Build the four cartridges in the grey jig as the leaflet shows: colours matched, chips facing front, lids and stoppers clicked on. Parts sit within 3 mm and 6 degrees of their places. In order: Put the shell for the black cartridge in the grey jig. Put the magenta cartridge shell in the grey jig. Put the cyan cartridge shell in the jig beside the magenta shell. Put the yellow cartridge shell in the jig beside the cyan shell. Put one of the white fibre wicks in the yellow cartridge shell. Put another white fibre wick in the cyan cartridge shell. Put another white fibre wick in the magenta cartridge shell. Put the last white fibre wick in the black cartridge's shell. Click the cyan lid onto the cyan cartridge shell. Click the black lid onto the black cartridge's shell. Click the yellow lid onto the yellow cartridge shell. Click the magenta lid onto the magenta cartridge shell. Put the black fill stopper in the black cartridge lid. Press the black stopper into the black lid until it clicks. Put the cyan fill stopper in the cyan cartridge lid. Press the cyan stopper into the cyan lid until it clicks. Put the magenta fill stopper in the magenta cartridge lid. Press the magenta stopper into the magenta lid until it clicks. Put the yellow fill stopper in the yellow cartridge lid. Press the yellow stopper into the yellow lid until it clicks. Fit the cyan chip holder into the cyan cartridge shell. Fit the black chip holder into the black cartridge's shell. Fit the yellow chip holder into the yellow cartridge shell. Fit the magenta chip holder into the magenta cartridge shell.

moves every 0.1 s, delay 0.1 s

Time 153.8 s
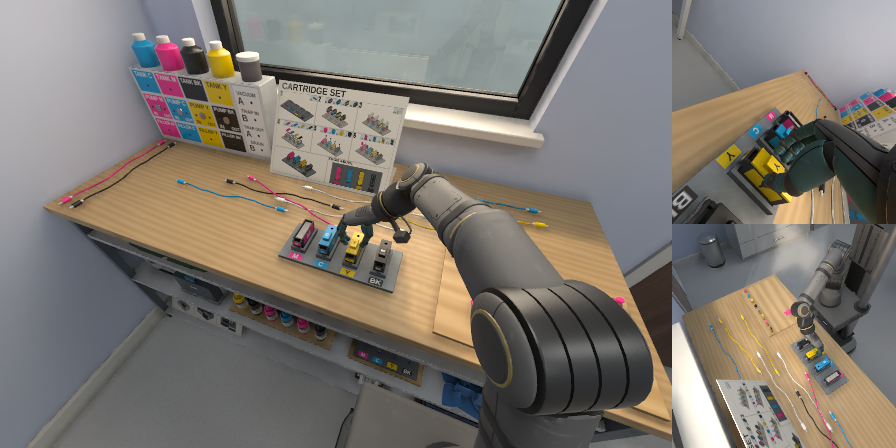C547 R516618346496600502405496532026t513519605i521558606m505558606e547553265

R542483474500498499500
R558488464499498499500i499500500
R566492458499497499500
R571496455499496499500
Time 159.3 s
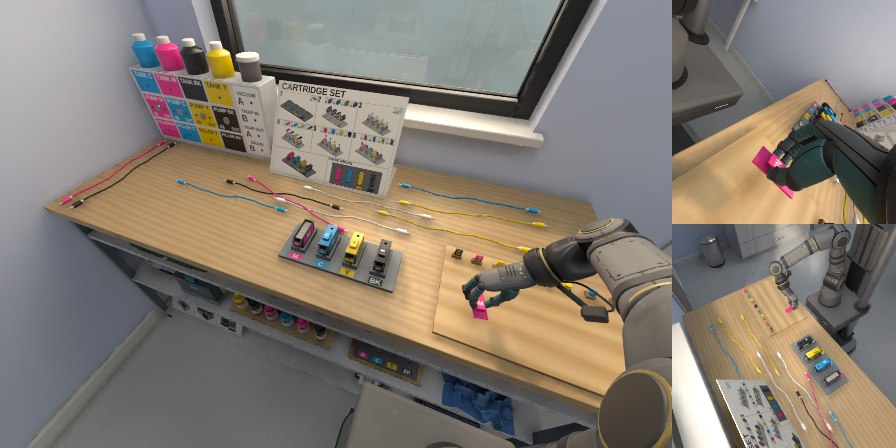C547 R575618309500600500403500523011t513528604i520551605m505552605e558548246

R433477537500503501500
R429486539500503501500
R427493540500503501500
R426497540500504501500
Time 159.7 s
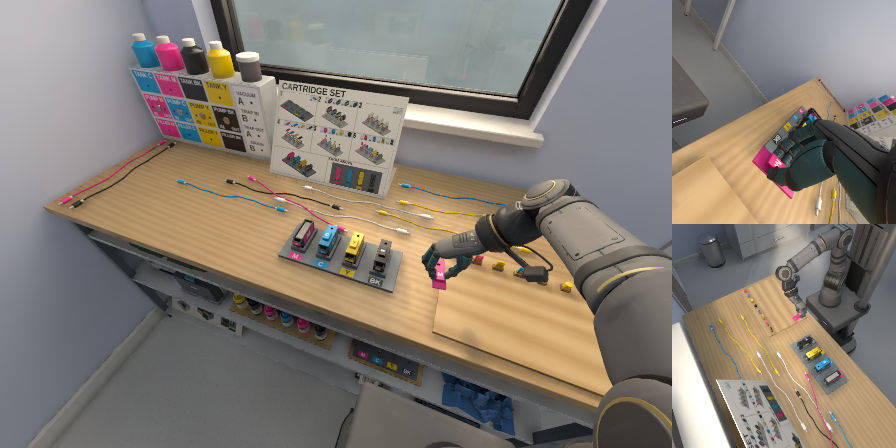C547 R555610320501600499403501526011t513528604i520551605m505552605e557548244

R426499540501504501500
R426500541501504501500
R426500541
R426501541501503501500e478510535
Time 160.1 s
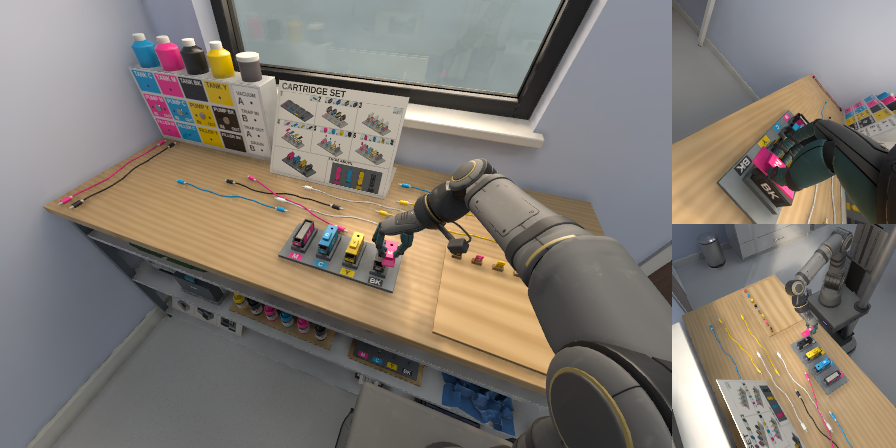C547 R531610333501600499404501529011t513528604i520551605m505552605e553548251

R426501541501503501500e474513537
R426502541501504501500
R426503541
R429505540501503500500
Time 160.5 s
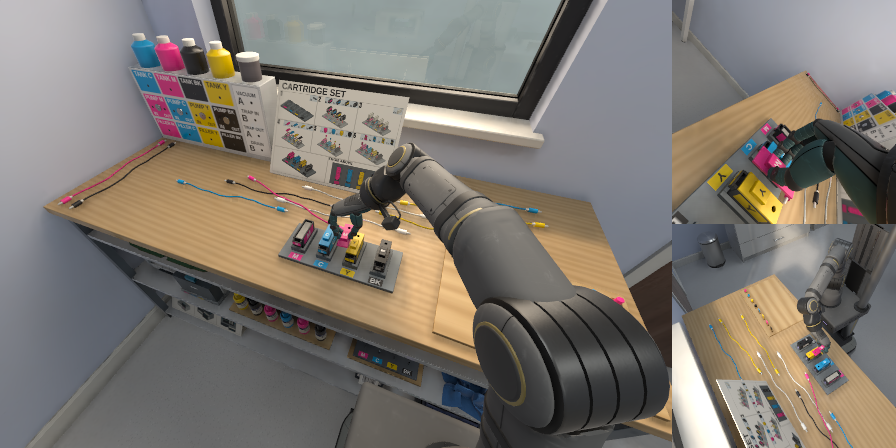C547 R508610346500600499405501533011t513528604i520551605m505552605e546552262

R433508537
R446513530501502501500
R463517521
R480517512
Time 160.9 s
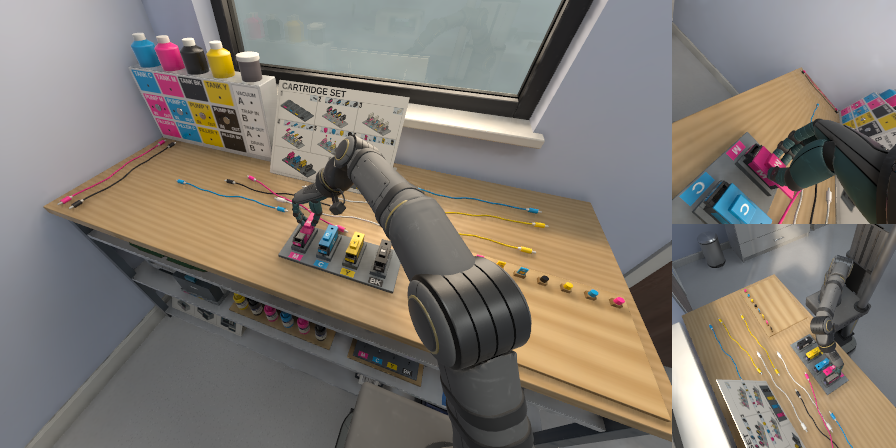C547 R488613357501600499406501535011t513528604i520551605m505552605e537561275

hold
hold
R500502501
hold
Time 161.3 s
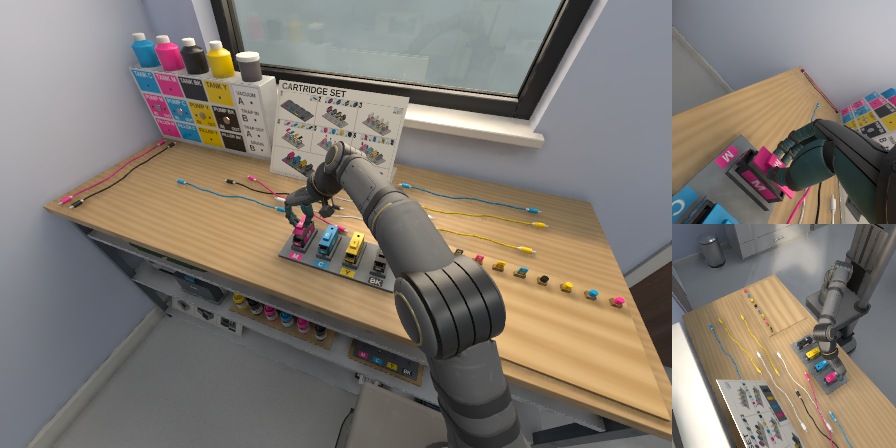C547 R484616359500600500406500535011t513528604i520551605m505552605e534564278

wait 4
R502499500
hold
hold
Rt503516495
hold
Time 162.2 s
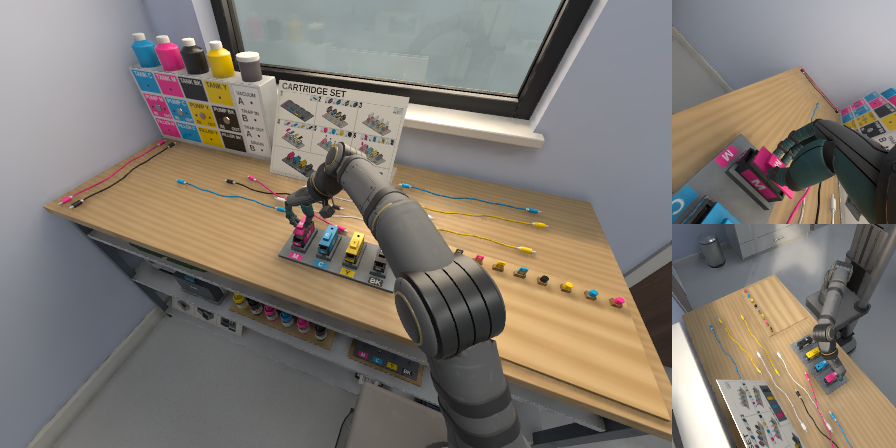C547 R484616359500600500406500535011t513528604i520551605m505552605e534564278

Rm500492496
Rt502516494
Rt501516494
Rt500517494m500494497
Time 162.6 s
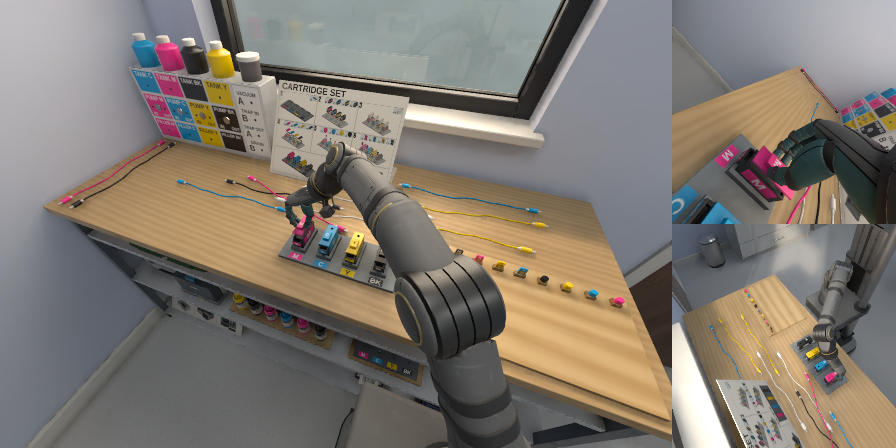C547 R484616359500600500406500535011t514528605i520551605m505551605e534564278

hold
hold
hold
hold
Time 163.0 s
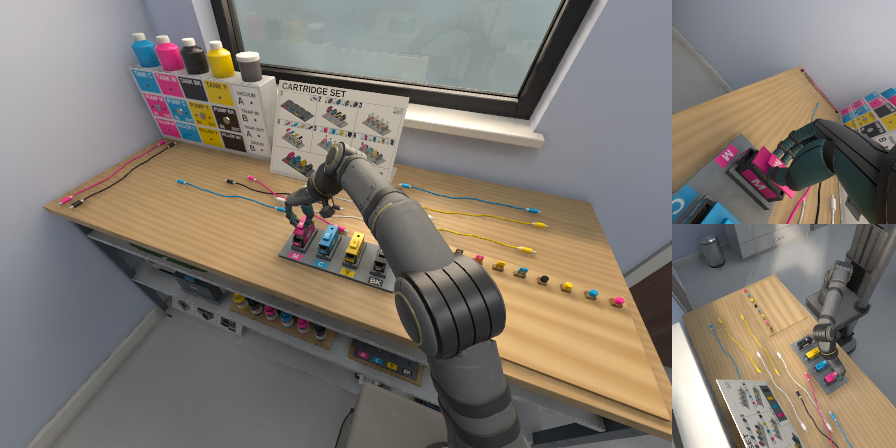C547 R484616359500600500406500535011t513528605i520551605m505552605e534564278

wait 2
R501500500500501500500
R501502499499503501500
R501504499
R501505499
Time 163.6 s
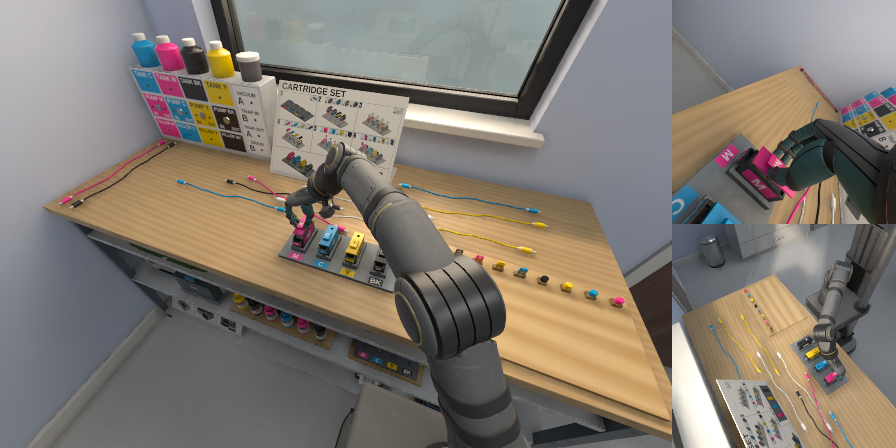C547 R484617359500600500407500536011t513528605i520551605m506552605e534564278

R501506499
R501507500
R501507500
R501507500
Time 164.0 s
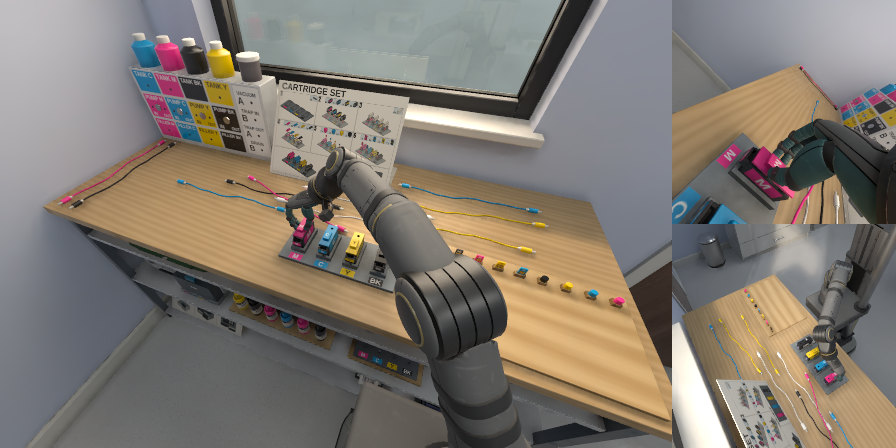C547 R484619359499600499407499538011t513528605i520551605m506552605e534564278

R501507500
R501509500
hold
Rt503517494
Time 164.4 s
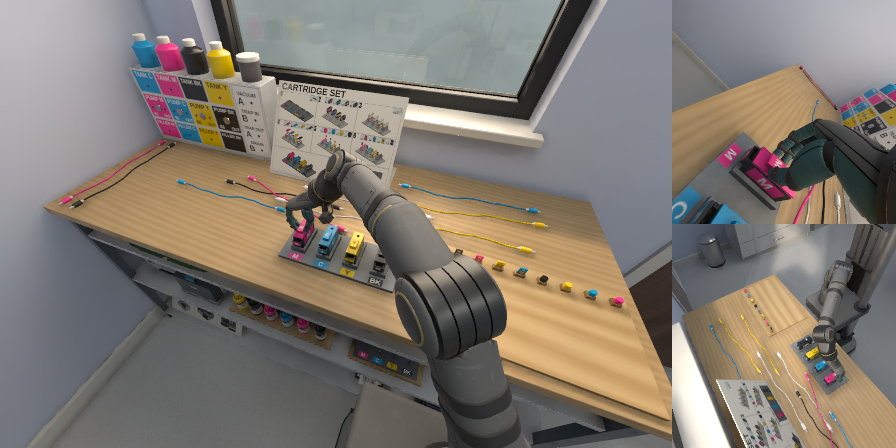C547 R484620359498600500407499538011t513528605i520551605m505552604e534564279

R501500501500500500500t503514495
R501500500
hold
Ri499494498
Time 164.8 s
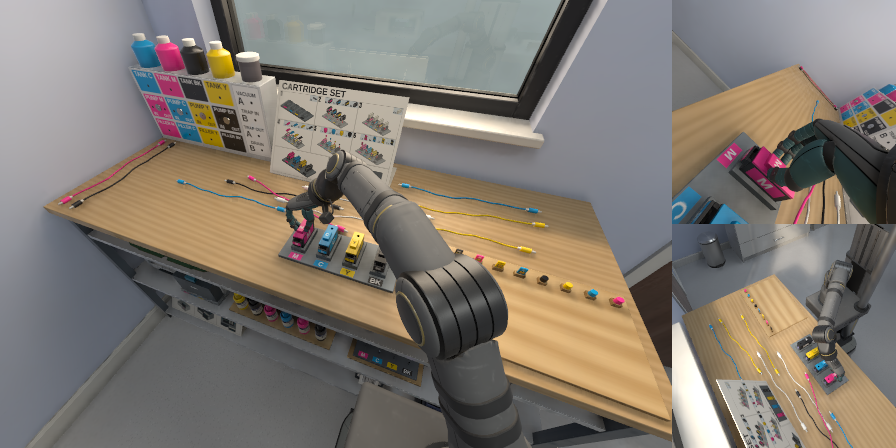C547 R484620359498600500407498538011t513527604i520551605m505551604e535564278

Rt502515495
hold
R501500500499500499500t502511497i499495499m500495498
Rt501504499i500498499m500498499
Rt500499500i500501500m500501500
Rt500499500m500501500
R501499499t500498500i500502500m500502500
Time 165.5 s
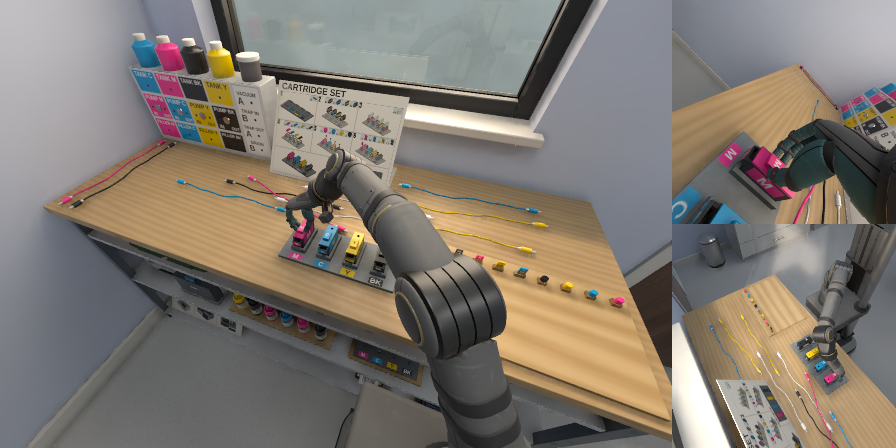C547 R484620359499600499407500538013t513526605i520552605m506553605e534564278

Rt500498500i500502500m500503500
Rt500494500i500506500m500506500
R501499500t500495500i500505500m500504500
Rt500497500
Rm500500501
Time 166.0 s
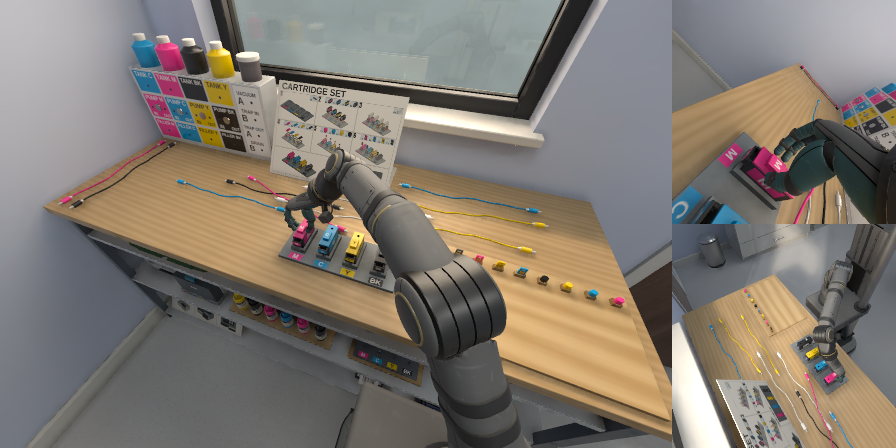C547 R484620359499600499407500538024t513521605i520558605m506558605e534564278

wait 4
R501498500
R503491499
R508483498
R527480495500501500500
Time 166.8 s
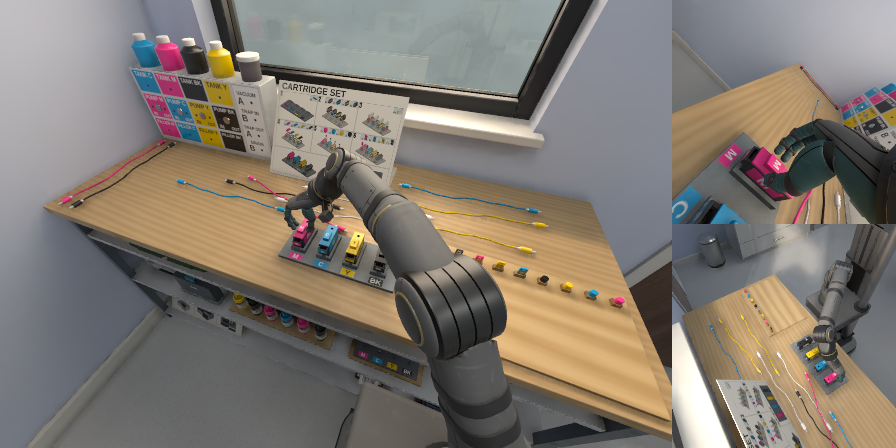C547 R484618359499600499407500538024t513521605i520558605m506558606e534564278

R547482491500502500500
R566488486500504500500
R577492484500505500500
R583495482500506500500
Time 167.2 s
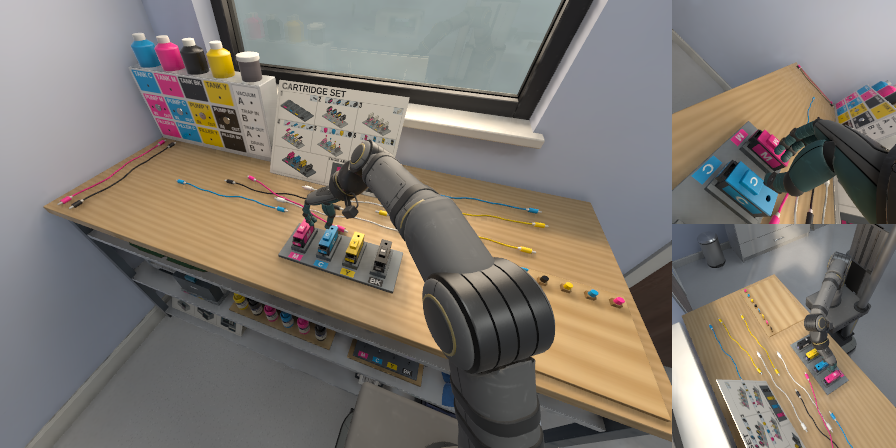C547 R499613356499600499408499540024t513521605i520558605m506558606e540559274

R585497482500506500500
R585499481500506500500m500501500
R585500482499507500500
R585500481499507499500
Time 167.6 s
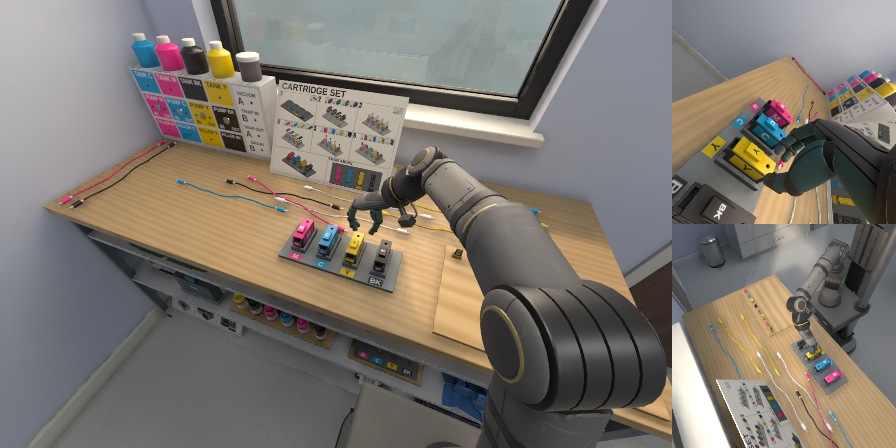C547 R525613350499600500411499546025t513521605i520558605m506558606e549553265

R586500482499507499500
R586500482500506499500
R585499482500506500500
R585500482500506500500
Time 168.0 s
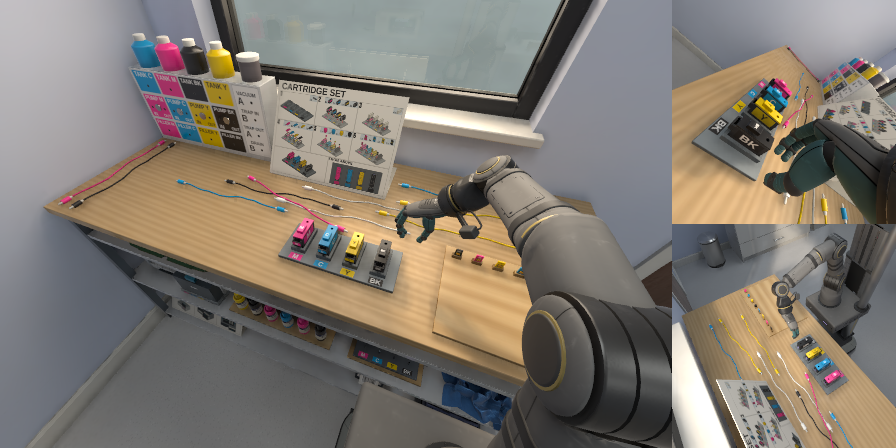C547 R552613345499600500415499553025t513521605i520558605m506559606e554551260

R585500482499506500500e513504509
R585500482499507499500e514506514
R585500482500507499500
R585501482500507499500
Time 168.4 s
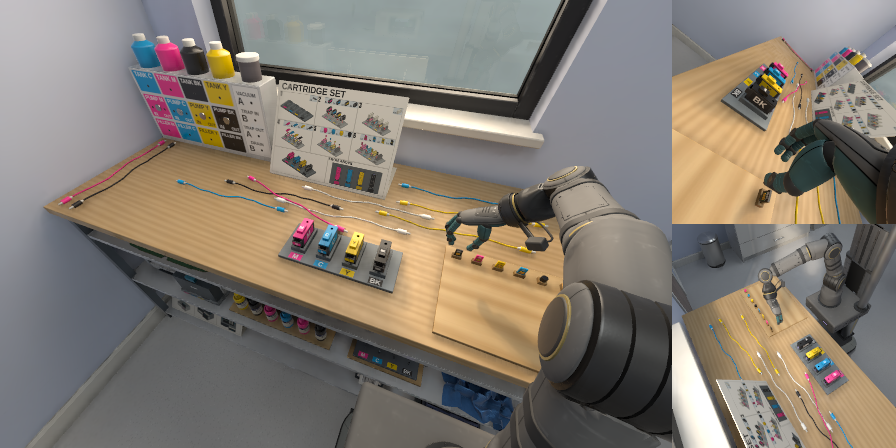C547 R579613339499600500419499559025t513521605i520558605m506559606e559552262

R585502482500506499500
R585506482500506499500
R583511482500506500500
R576520483500505500500
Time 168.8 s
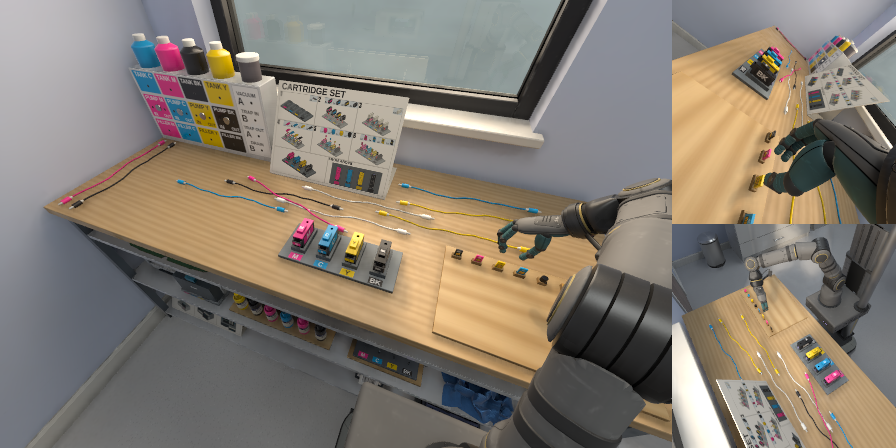C547 R606614334500600500423500564025t513521605i520558605m506559606e567556269

R565528485500504500500
R545532489
R526530494
R512521497500501499500
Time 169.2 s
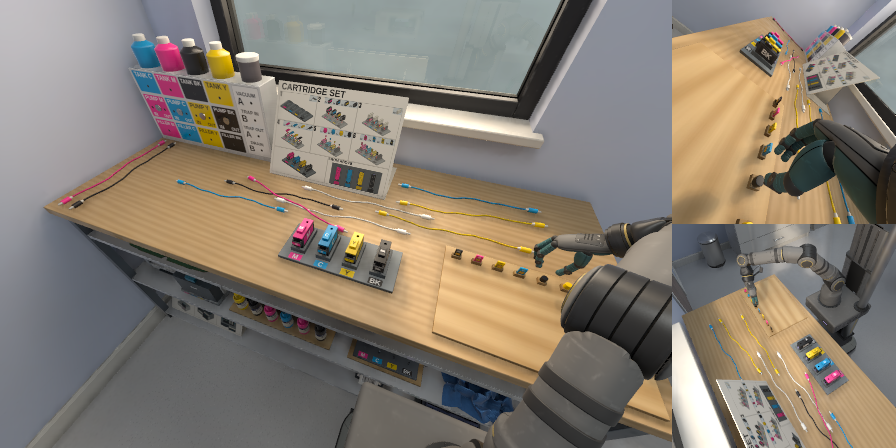C547 R625622329499600500426499567025t513521605i520558605m506559606e579565275

hold
R502505500
hold
hold
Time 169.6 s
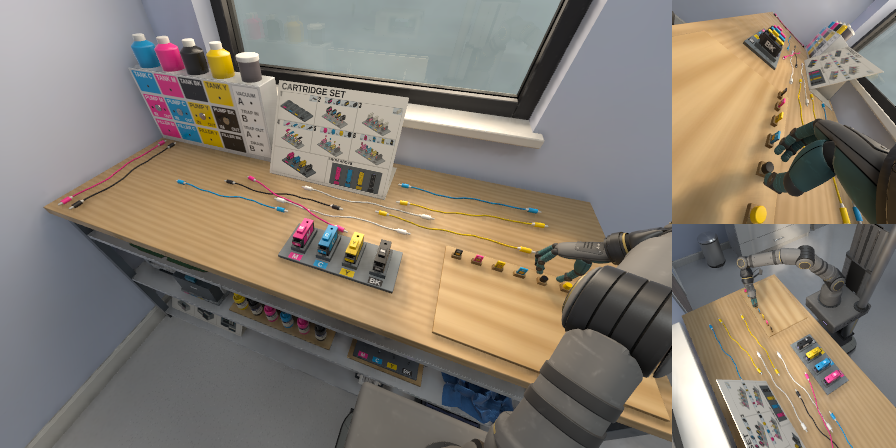C547 R627626329500600500426500568025t513521605i520558605m506559606e581567276

hold
hold
hold
R499499500
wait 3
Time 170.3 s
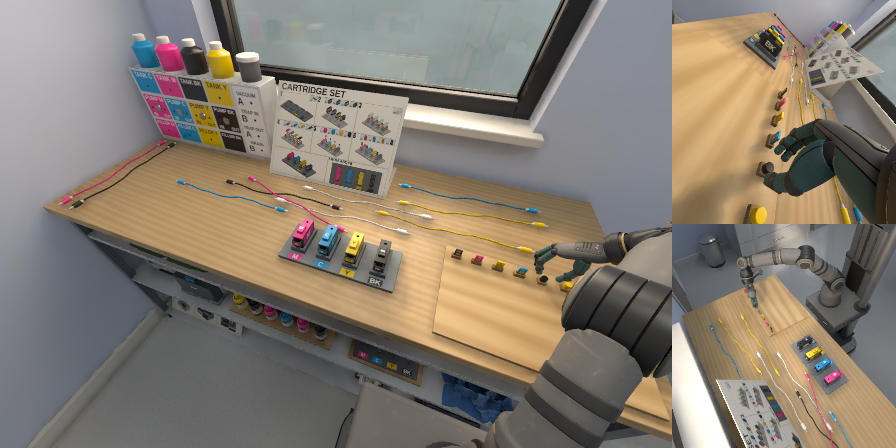C547 R627626329500600500426500568025t513521605i520558605m506559606e581566276

R499505500
R499510500
R499512501
R500511501e499504505
hold
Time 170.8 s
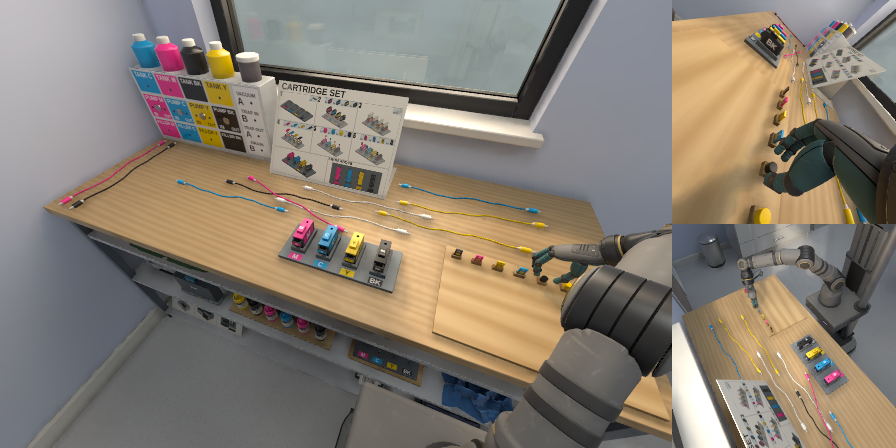C547 R627628329500600500426500568025t513521605i520558605m506559606e581567276

hold
hold
hold
hold
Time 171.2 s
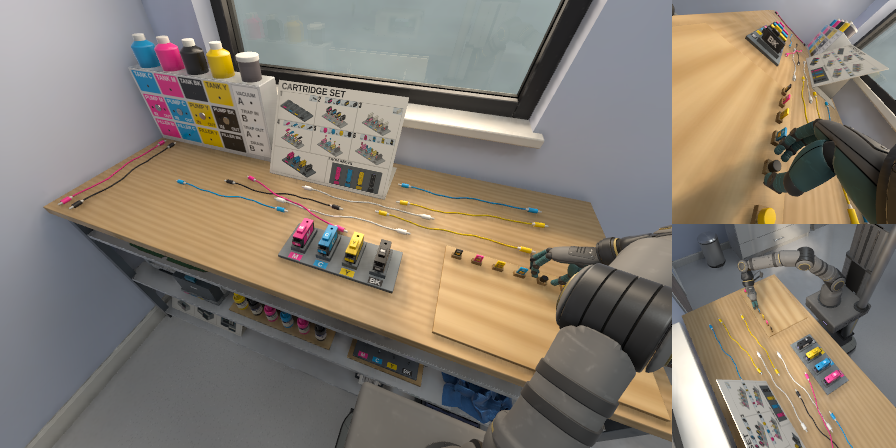C547 R627630329500600500426500568025t513521605i520558605m506559606e581567277

Rt500506500i500495500m500494500
hold
Ri500495500m500494500
Rt500505500i500494500m500494500
Rt500505500i500495500m500494500
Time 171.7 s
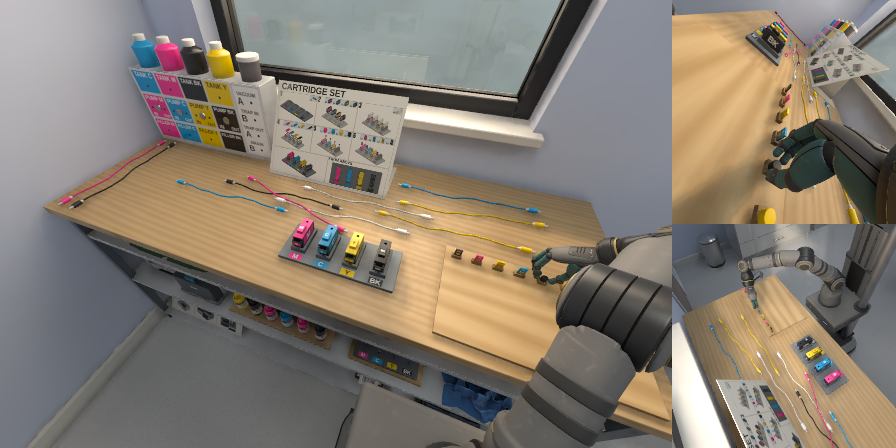C547 R627630329500600500426500568014t513526605i520553605m506553606e581567277

Rt500505500i500494500m500494500
Rt500500499i500494500m500499500
Rt500500499i500494500m499499499
Rt500506498i499498499m499496498
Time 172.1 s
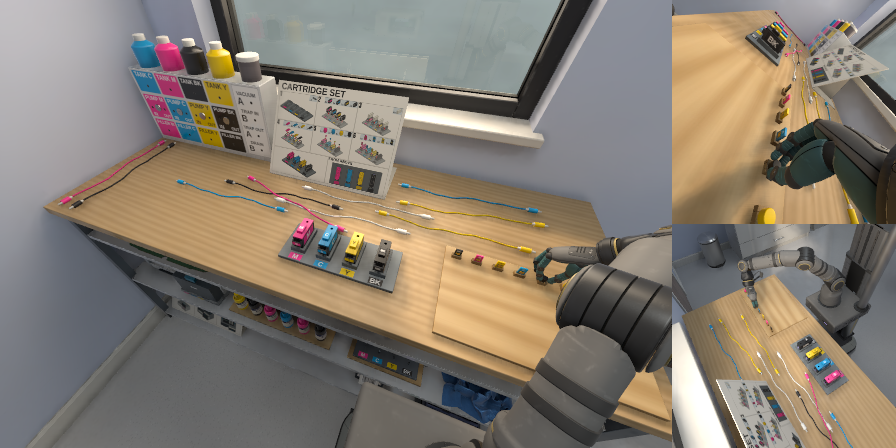C547 R627630329500600500426500568008t513527605i521547606m506549606e581567277

Rt501512497i499498498m499494497
Rt501513497m500494498
Ri499497498
R500495500i499495498
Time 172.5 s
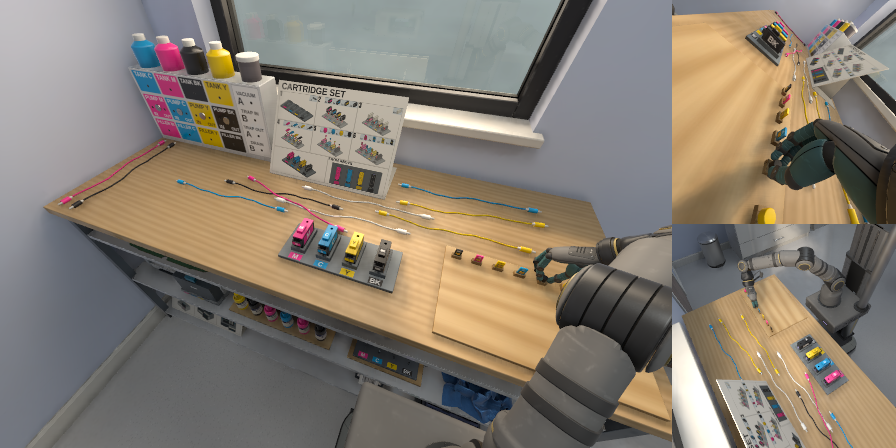C547 R627630329500600500426500568006t513529605i521548605m505548606e581567277

R500487500m500493497
R496474501
R489460502
R473455505500499500500m499493497
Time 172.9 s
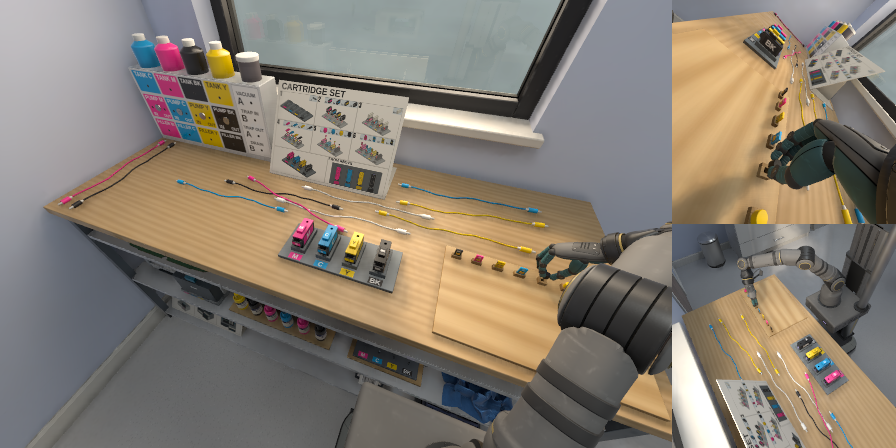C547 R626625329500600500427500568006t513529605i521547605m506548606e581567276

R454459509500498500500t500511497
R438469513500497500500
R428479515500497501500t501513496m499492497
R423488515500497501500t501514495i498494498m499492496
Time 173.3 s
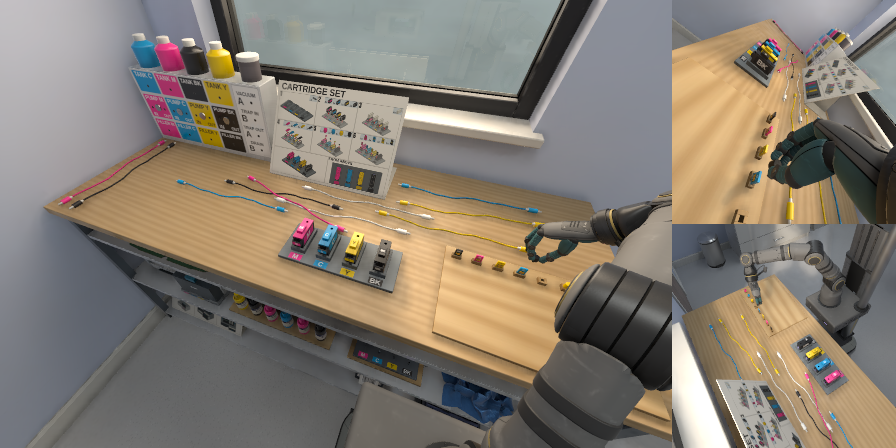C547 R612613332501600500425500566006t513529605i521547605m506548606e573559272

R421493515500497501500
R420497516500497500500
R420498516500496500500
R421499516500496500500
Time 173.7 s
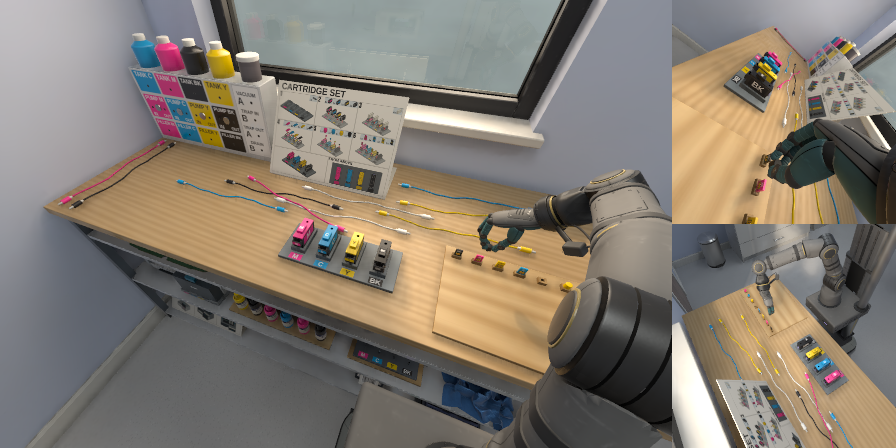C547 R587611338500600500423500564005t513530605i520548605m505548606e562553263

R421500515500496501500
R421501515
R420502515500497501500
R423503515500497500500
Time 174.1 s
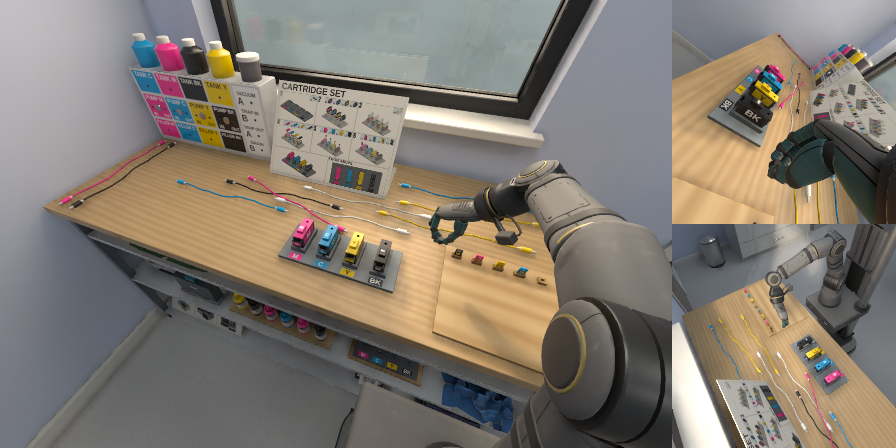C547 R562611343500600500421500561005t513530605i520548605m505548606e557550258

R428505514500497500500
R441508512
R459512508
R477513505
